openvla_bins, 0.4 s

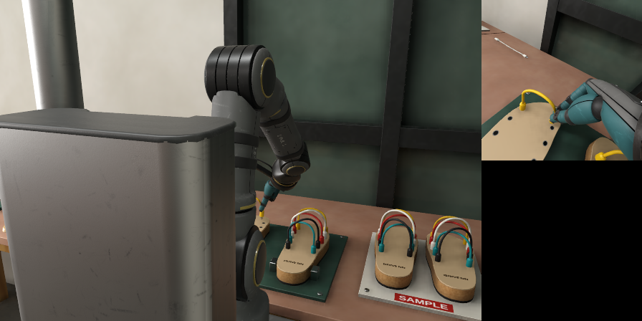R 58 117 1003, -42 83 37, 32 -24 92, 0, tips 13 35 106, 14 44 106, 5 37 55. Base. Camera 454, -1 -97 -26

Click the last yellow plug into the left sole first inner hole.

128 129 128 127 127 130 0 128 128 128 128 128 128 128 128 127 128 128 128
